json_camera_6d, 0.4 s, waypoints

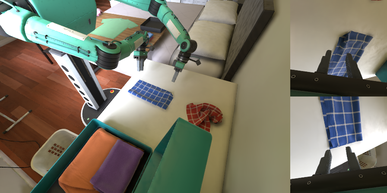R -34 -192 909, -5 94 35, -48 29 -83, 33. L 186 -113 830, -26 80 54, -36 44 -83, 33. Base. Camera 1450, -6 -61 -79
{"right": {"position": [-0.034, -0.192, 0.909], "rotation": [0.877, 0.207, -0.433, -0.478, 0.287, -0.830], "gripper": 0.033}, "left": {"position": [0.186, -0.113, 0.830], "rotation": [0.897, 0.407, -0.174, -0.358, 0.437, -0.825], "gripper": 0.033}, "base": [0.000, 0.000, 0.000]}

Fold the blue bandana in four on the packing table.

{"right": {"position": [-0.067, -0.151, 0.861], "rotation": [0.630, 0.485, -0.607, -0.776, 0.347, -0.527], "gripper": 0.033}, "left": {"position": [0.168, -0.138, 0.834], "rotation": [0.981, 0.190, 0.043, -0.092, 0.648, -0.756], "gripper": 0.033}, "base": [0.000, 0.000, 0.000]}
